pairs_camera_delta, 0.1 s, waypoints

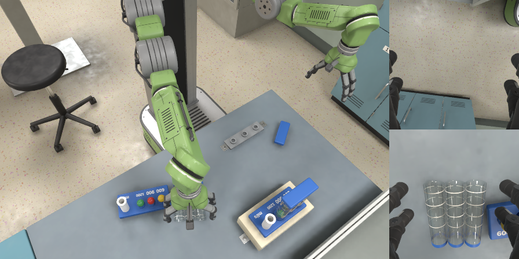R -13 230 822, 1 59 80, -100 5 -3, 105, tips 19 -61 147, 18 61 147, -18 60 147, -18 -61 147. L 472 -160 1030, 0 59 81, -64 -62 45, 126, tips 18 74 147, 18 -74 147, -18 -74 147, -18 74 147. Camera 867, 0 -56 -83

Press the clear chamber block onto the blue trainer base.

R: position x=-1 y=+14 z=+20 rotation rx=-0.2 ry=-0.1 rz=-0.5 grip=-1 thumb thumb_x=+0 thumb_y=+0 thumb_z=+0 index index_x=+0 index_y=+0 index_z=+0 middle middle_x=+0 middle_y=+0 middle_z=+0 ring ring_x=+0 ring_y=+0 ring_z=+0 | L: position x=+0 y=+0 z=+0
